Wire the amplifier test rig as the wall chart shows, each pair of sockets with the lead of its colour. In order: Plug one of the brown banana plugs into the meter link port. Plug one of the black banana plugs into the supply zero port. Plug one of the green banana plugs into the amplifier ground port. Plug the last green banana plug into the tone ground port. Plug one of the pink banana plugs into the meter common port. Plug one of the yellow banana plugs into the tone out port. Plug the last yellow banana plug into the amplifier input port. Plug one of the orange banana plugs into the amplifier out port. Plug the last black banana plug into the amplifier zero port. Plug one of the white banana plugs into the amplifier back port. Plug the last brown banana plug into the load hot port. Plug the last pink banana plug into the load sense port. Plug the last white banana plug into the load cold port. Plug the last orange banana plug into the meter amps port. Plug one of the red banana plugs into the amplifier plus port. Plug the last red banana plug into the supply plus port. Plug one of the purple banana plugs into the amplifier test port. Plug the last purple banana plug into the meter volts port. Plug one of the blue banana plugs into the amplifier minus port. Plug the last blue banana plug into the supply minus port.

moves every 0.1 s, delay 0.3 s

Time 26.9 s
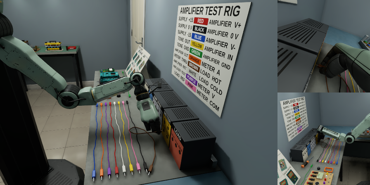C526 R523633415530595503509501400000t519542648i522568650m508554576r486551567e416599435

R507496502499500507500t504518494i503483494
R508496502499500506500
R507498501499500504500i503482493
R505500501
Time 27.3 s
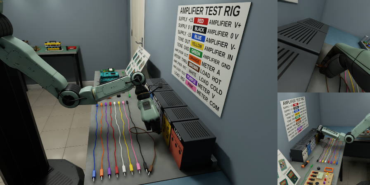C526 R524633415527596503509501400000t519543648i522568650m508554576r486551567e417598435

R504500502
R504500503
R505499503
R505499503t506516494
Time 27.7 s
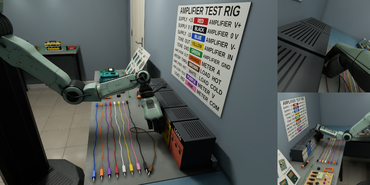C526 R525632416521598502509500400000t518544648i523569650m508554576r486551567e422593436

R505499502500499499500t505512496i501486495
R503500501501499493500t502504499i500495499
R501501501502499486500t501500500i501500500
R498501501502499483500t501499500i501501500
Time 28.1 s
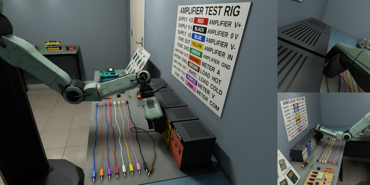C526 R525632416521598502508500400000t518544647i523569650m508554576r486551567e422592436

R496502500502499483500
R495502499501499484500t501499500i500500499
R494502499501499484500t501498500i500501499
R490504498502499483500t500498500i500502500
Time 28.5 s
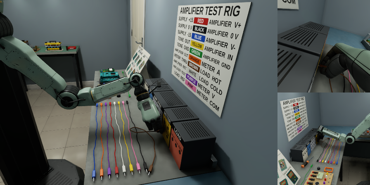C526 R526632416540592504510501400001t517542648i523571651m508554576r486551567e414599435

R484506497502500483500t501499501i498501500m499499514r500497513
R482507497502500484500t501502501i498501500
R484507497502499484500t501503501r500498510
R489505498502499483500t501505500m500500503
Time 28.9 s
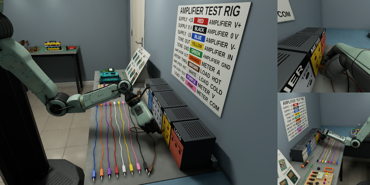C526 R523633416561579507511500401004t518540648i523572650m508554576r486551568e400609434

R494504499501500484500t501505500
R498502500501500491500t500505500
Rt500504500
R500500500500500499500t500504500
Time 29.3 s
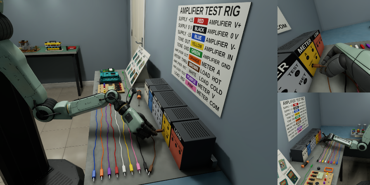C526 R518635415578562510512500401000t519544649i521573650m508553590r487548580e384616432

R500501499t500504500
Rt500505500
Rt500506499
Rt501508497i501494498m500500499r500500499
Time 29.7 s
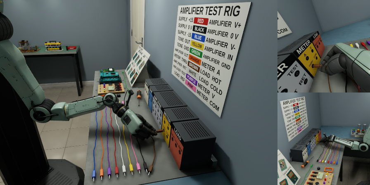C526 R518635415582557510513500401000t519548649i521573650m508552589r487548580e380617432

R501501500t500501499i500499500m500500501r500501500
Ri500497501m500500501r500500501
Rt500499500r500500501
Ri500496500
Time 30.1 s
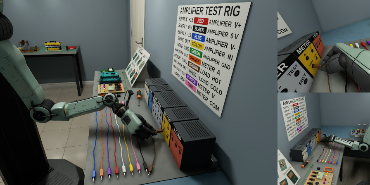C526 R518635415582557510513500401000t520552649i521571649m508552589r487548579e380617432

Ri501493500
Rm500500499
R502500501t500501500i501493499
R504500502i501491498
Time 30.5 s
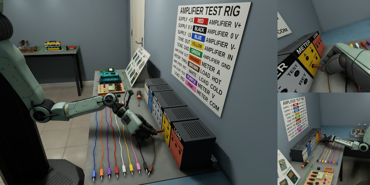C526 R518635415582557510512500401000t519549649i521569651m508552590r487548580e380617432

R506499503t501512496i502486495m500500499r500500498
R509499503t503523491i504475490m500500496r500500496
R511500504t505535485i507466484
R511500505i506467484m500500496r500500496
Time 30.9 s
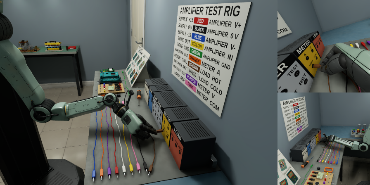C526 R518635415581557510512500401000t518547649i522565651m508552589r487548580e381617432

R513499506m500500496r500500497
R515500504500499500500m500500496r500500497
R513501503m500500496r500501497
R512500505m500500496r500501497
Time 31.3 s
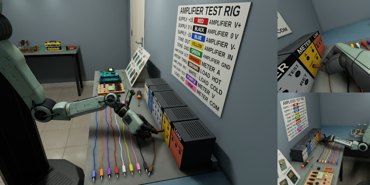C526 R520635415581557510512500401000t519549649i522563650m508552585r487548575e382616432

R513500506m500500496r500501497
Rm500500497r500501497
Rm500501497r500501497
hold
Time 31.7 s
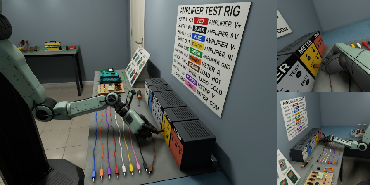C526 R520635415581558509511500401000t519549649i522563650m508553579r487549571e384616432

Rm500501499r500501498
R509500504t504530487i506470486m500500501r500501500
R504500501t503514494i503486494m500499506r500499505
R501501500t501495499i499506499m500501509r500498510
R500501500t501488500i498515501m500499511r500499508
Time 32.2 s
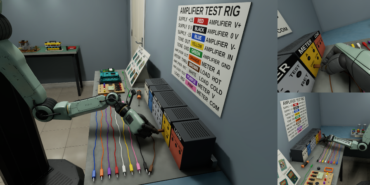C526 R520635415581558509511500401000t519549649i522563650m508554576r486551568e384616432

R500500500t501486500i498513499m500500508r500499507
R498498499i499509500
R496492499500497501500t500497500i500501499
R492481501499492503500
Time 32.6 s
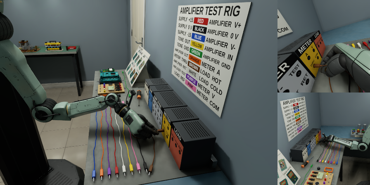C526 R520635415581558510513500401001t519543648i521572651m508553587r487549577e382616432

R489473506498488505500i500499500
R488472512497485506500
R488475518496483506500t500501500
R488478524496483506500
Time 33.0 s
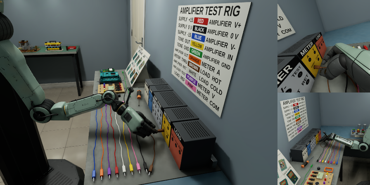C526 R518631415579559514518500402009t519537648i521576650m508553589r487549580e381617431

R488482527495483506500
R489486529495482506500
R489489531495482506500
R489490533494483505500
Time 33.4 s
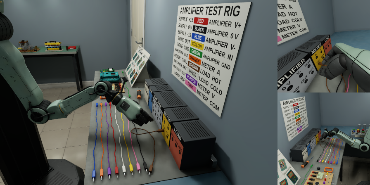C526 R512619425567568530544497410007t519538648i521575650m508553589r487549580e378618430

R488492535494483505500
R488494536495483505500
R488496536495483505500
R488497537494483505500
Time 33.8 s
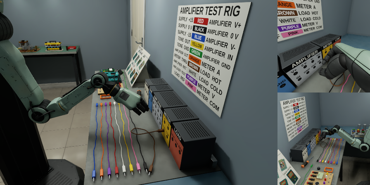C526 R506615439551577539566494425007t519538648i521575650m508553589r487549580e379618431

R488499538494483505500
R488501538494483506500
R487502538493483505500
R487503538493483505500
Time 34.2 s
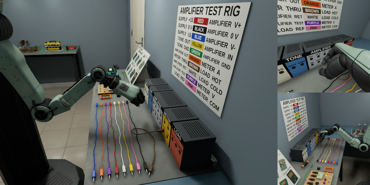C526 R499613456535584542583493445007t519538648i521575650m508553589r487549580e380617433

R487506537493483505500
R487507536493483505500
R488509535493484505500
R488512533493484504500
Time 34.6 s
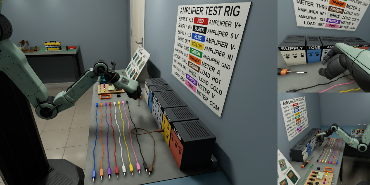C526 R493615473518590539595495469007t519538648i521575650m508553589r487549580e384616437

R489516530492484504500
R490520527492484503500
R492521521493485502500
R495521512495488501500
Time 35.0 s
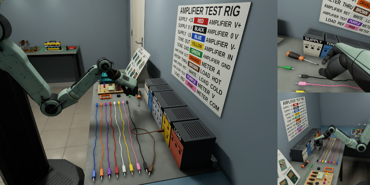C526 R487620487503595531600499493007t519538648i521575650m508553589r487549580e387614442

R498515505497493501500
R499507501
hold
hold
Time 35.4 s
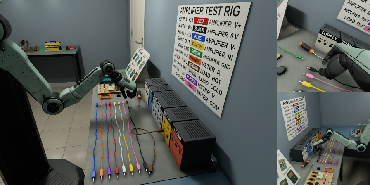C526 R483630495494598520599503513007t519538648i521575650m508553589r487549580e387614444

hold
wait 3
R499508508t500499500i500501500
R498516515t500504499i500496499m500499499r500500499
R498519515t500500501i500500501m500499500r500499500
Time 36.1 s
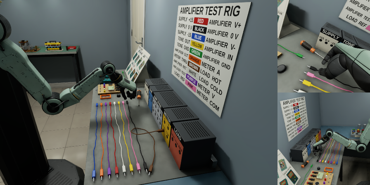C526 R483630495494598520599503514007t519538648i521575650m508553589r487549580e387614444

R499517511t500502500i500499500r500499500
R499515505t501509498i501492498m500500498r500500498
R499514501t500499500i500499500m500500501r500501500
R500508500t500498501
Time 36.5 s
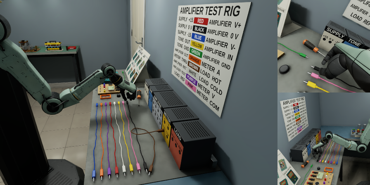C526 R483636500494598520599504514004t520539648i521574650m508552589r487548579e386614445

R500507500i499503501
Rt499499500i500497500r500500501
hold
Ri501497501
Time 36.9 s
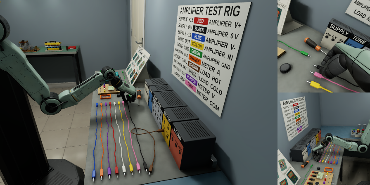C526 R482640501494598520599503514004t520539648i521572650m508552589r487549579e384614445

Ri500496500
Ri500495500
Ri501493499
Ri501493499
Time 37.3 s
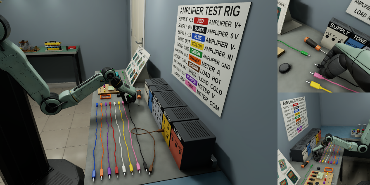C526 R483641501494598520599503514004t519538649i521570650m508552590r487549580e384615445

Rt501507498i502491497m500500498r500500499
Rt502515496i503486494m500500496r500500496
Rt502521494i503481492
Rt502519494m500500496r500500496
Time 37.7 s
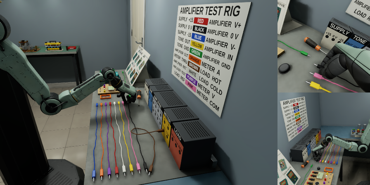C526 R483641501495598520599503514003t519538648i522567651m508552590r487549580e384615445

Rm500500496r500500497
Rm500500496r500500497
Rm500500496r500500497
R500500500500500500500m500500496r500501497
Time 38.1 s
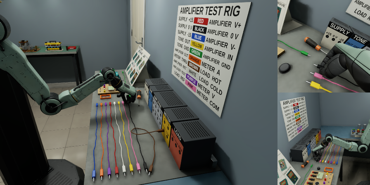C526 R483641501494598520599503514000t519541648i522566650m508552586r487549576e384615445

R500491500500505500500
R501480500501511500500m500500496r500501497
R504477501501516500500t503516495i503483493m500501497r500501497
R505480501501518500500t503517494i503481492
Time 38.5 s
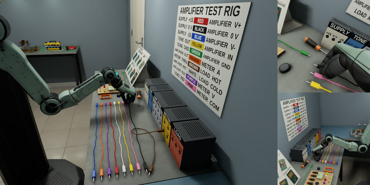C526 R483641501495598520599503514000t519541648i522566650m508552581r487549572e384615445

R506485501501518499500m500502498r500501498
R507488501501518499500i503482493m500501499r500501499
R506490501500518499500
R506492501500518499500
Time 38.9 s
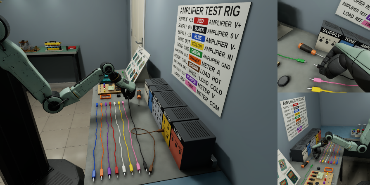C526 R484633501499597523600503492000t519541648i522566650m508553577r487550568e386613448

R506493502501518499500
R506493502501519500500
R506493501500519500500
R505494501500518499500
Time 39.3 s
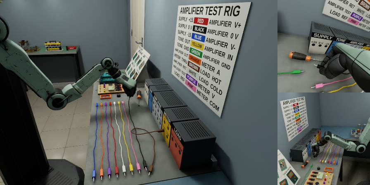C526 R487628502507597523594501465000t519541648i522566650m508554576r487551567e388611453

R505494502501518499500
R506494502501518499500
R506495502500518499500t504515496i503483494
R506496502500518499500t504517495i503482493
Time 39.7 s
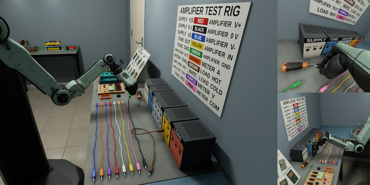C526 R490625502515597521580501440000t519541648i522566650m508554576r487551567e392608459

R506496502501518499500
R506496502501518499500t504518494
R506497502500518499500
R507499502500519499500
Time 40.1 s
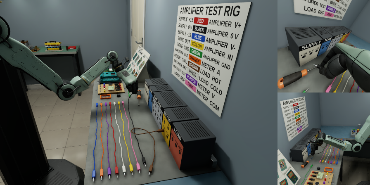C526 R493623503522596517560501420000t519541648i522566650m508554576r487551567e397603465

R508501502500518499500
R508503502500517499500
R507505502501514499500
R506505502501510500500
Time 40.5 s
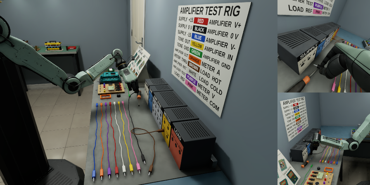C526 R496622503528595511535501406000t519541648i522566650m508554576r487551567e403596472

R503503501500505500500
Rt504516495i503484493
Rt504510497i502489496
Rt503507498i501492497
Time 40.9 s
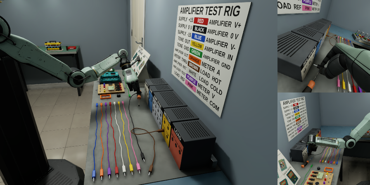C526 R500624504531595505514501401000t519541648i522566650m508554576r487551567e409589477

hold
hold
hold
hold
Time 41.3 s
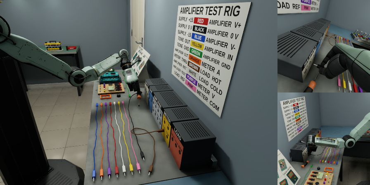C526 R500624504531595505513501401001t520540648i522566650m508554576r487551567e409588477

R505500501
R510500501
R510499501
R508499501
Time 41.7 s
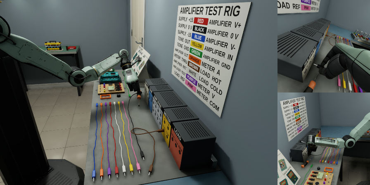C526 R500624504531595505513501401001t520540648i522566650m508554576r487551567e409588477

R507499501
R506499501
R504499501
Rt503510498i502490497
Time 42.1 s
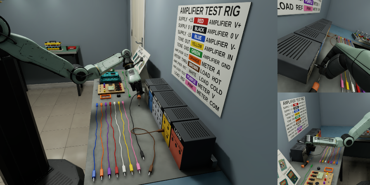C526 R504624505531595505513501401001t520540648i522566650m508554576r487551567e412585479

Rt503512497i502488496
Rt503514496i502486495
Rt503515496i503483494
R503500501500500502500t504517494i504481492
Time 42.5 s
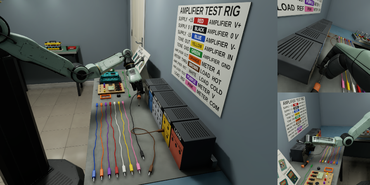C526 R505624505531595505513501401001t519541648i522567650m508554576r487551567e413583479

R505499502499500505500
R507498503499500507500
R506499502499500506500i501480492
R505499501
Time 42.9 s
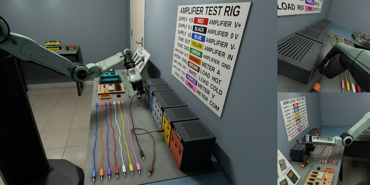C526 R505624505529596504513500401000t520542648i523566651m508554576r487551567e414583479

R505500501500499501500
R504501501
R504500503
R504500503
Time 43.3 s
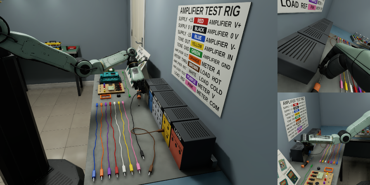C526 R507623506522597503512500401000t519542648i522567650m508554576r487551567e419576481

R505500502
R504501501501500497500t503509498i502489497
R501501500502500490500t500501500i500499500
R498501500502500485500t500499500i500501500
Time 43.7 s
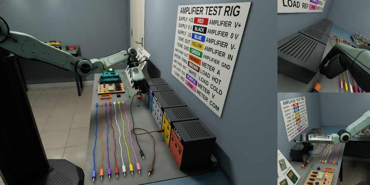C526 R507623506521598502513500401000t519542647i522567650m508554576r487551567e419575482

R496502500502500484500
R495503500502500484500t500499499i500500499
R495503499502500483500t500499500i500500499
R493503499502500483500t500497500i500502499
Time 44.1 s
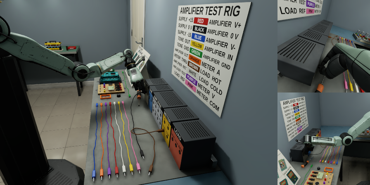C526 R508623506533594505513500401001t518541648i521569651m508554576r487551567e415582480

R487504499502500484500t500497500i499503500
R483506498502500484500t501500501i500501500m500498514r500497512
R483507498502500484500t501502501i500501500
R486506498502501484500t501503501r500498510
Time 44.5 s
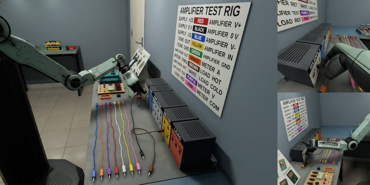C526 R507624506555583507513500401004t518539647i522570650m508554576r487551567e404594475

R491504499502501484500t501504500
R496503500501500487500t500504500
R499502500500500493500t500504500
R500501500500500498500t500504500
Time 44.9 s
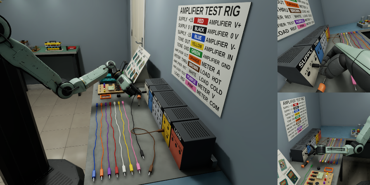C526 R500626505576565510512500401003t519540648i521572650m508552589r487548579e392604469

R500500500t500504500
Rt500504500
Rt500503500
Rt500504500
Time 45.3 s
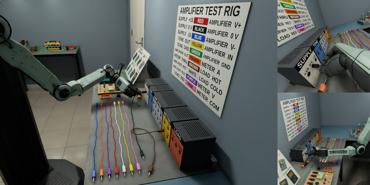C526 R500626505581557510513500401000t520545648i521572650m508552590r487548580e388606468

R501500500t500501499i500498499
Rt501508497i502490497m500500497r500500498
R501500499t500501500i500499500m500501500r500501500
Rt500501501i500499501m500500501
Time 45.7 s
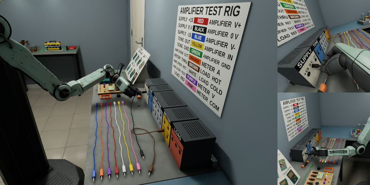C526 R500626505581557510513500401000t520549649i521572650m508552590r487548580e388606467

Rt500502499i500498499m500500501
Rt501511496i502488496m500500496r500500497
R501500501t502520492i503480492m500499496
R503499502t503529487i505472488m500500496r500500496
